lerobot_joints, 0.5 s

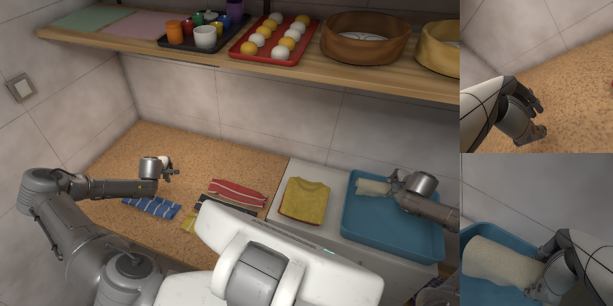R joints 61 58 -95 67 42 -18 83, 798 -441 864, 12 14 -98, 97 -22 9, 22, tips 13 20 135, 26 60 137, 6 56 135, -11 60 130. L joints 57 77 -93 100 22 -40 99, 669 469 906, 9 3 -100, -95 -29 -10, 22, tips 15 -32 134, 26 -70 135, 6 -70 135, -11 -44 71. Torso joints 793. Base. Camera -46 -12 1806, 69 19 -69, 22 -97 -5
{"right_j1.pos": 61.2, "right_j2.pos": 58.1, "right_j3.pos": -95.4, "right_j4.pos": 67.1, "right_j5.pos": 42.2, "right_j6.pos": -18.1, "right_j7.pos": 82.7, "right_grip.pos": 22, "right_thumb_x.pos": 13.5, "right_thumb_y.pos": 19.7, "right_thumb_z.pos": 134.6, "right_index_x.pos": 26.1, "right_index_y.pos": 60.3, "right_index_z.pos": 136.8, "right_middle_x.pos": 6.4, "right_middle_y.pos": 56.0, "right_middle_z.pos": 134.8, "right_ring_x.pos": -11.5, "right_ring_y.pos": 59.9, "right_ring_z.pos": 130.3, "left_j1.pos": 57.3, "left_j2.pos": 77.4, "left_j3.pos": -93.4, "left_j4.pos": 100.3, "left_j5.pos": 21.5, "left_j6.pos": -40.2, "left_j7.pos": 99.3, "left_grip.pos": 21, "left_thumb_x.pos": 15.4, "left_thumb_y.pos": -31.5, "left_thumb_z.pos": 134.3, "left_index_x.pos": 25.6, "left_index_y.pos": -69.7, "left_index_z.pos": 135.2, "left_middle_x.pos": 6.4, "left_middle_y.pos": -70.1, "left_middle_z.pos": 135.3, "left_ring_x.pos": -10.8, "left_ring_y.pos": -43.7, "left_ring_z.pos": 71.0, "t1.pos": 792.6, "forward.pos": 0.0, "left.pos": 0.0, "turn_left.pos": 0.0}

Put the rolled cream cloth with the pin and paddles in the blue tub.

{"right_j1.pos": 58.3, "right_j2.pos": 56.9, "right_j3.pos": -92.8, "right_j4.pos": 65.9, "right_j5.pos": 38.9, "right_j6.pos": -19.0, "right_j7.pos": 84.7, "right_grip.pos": 7, "right_thumb_x.pos": 15.5, "right_thumb_y.pos": 41.2, "right_thumb_z.pos": 130.4, "right_index_x.pos": 23.3, "right_index_y.pos": 47.6, "right_index_z.pos": 132.1, "right_middle_x.pos": 6.2, "right_middle_y.pos": 53.3, "right_middle_z.pos": 133.1, "right_ring_x.pos": -11.5, "right_ring_y.pos": 59.6, "right_ring_z.pos": 130.2, "left_j1.pos": 57.2, "left_j2.pos": 77.4, "left_j3.pos": -93.4, "left_j4.pos": 100.3, "left_j5.pos": 21.5, "left_j6.pos": -40.2, "left_j7.pos": 99.3, "left_grip.pos": 21, "left_thumb_x.pos": 15.7, "left_thumb_y.pos": -31.6, "left_thumb_z.pos": 134.4, "left_index_x.pos": 25.5, "left_index_y.pos": -70.2, "left_index_z.pos": 135.0, "left_middle_x.pos": 7.2, "left_middle_y.pos": -70.5, "left_middle_z.pos": 134.9, "left_ring_x.pos": -10.8, "left_ring_y.pos": -43.6, "left_ring_z.pos": 71.1, "t1.pos": 792.6, "forward.pos": 0.0, "left.pos": 0.0, "turn_left.pos": 0.0}
